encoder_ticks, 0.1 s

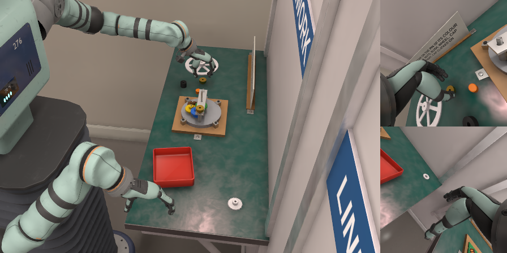R joints 17 14 -22 125 49 -118 58, 408 -114 163, 0 0 -100, 96 26 0, 81, tips 13 -10 103, 18 89 104, 3 90 105. L joints -5 53 5 90 53 -60 43, 396 559 56, 0 1 -100, -90 -43 -1, 35, tips 12 -15 105, 20 -63 105, 6 -63 106. Torso joints 334. Base. Camera 614 -592 928, -16 70 -70, 97 23 1
2240,2204,1799,3476,2605,703,2713,81,13,-10,103,18,89,104,3,90,105,1988,2646,2101,3071,2651,1360,2539,35,12,-15,105,20,-63,105,6,-63,106,334,0,0,2048

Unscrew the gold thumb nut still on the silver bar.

2240,2204,1799,3475,2605,703,2713,81,13,-10,103,18,89,104,3,90,105,1978,2687,2085,3094,2738,1392,2429,36,12,-14,105,20,-63,105,6,-63,105,334,0,0,2048
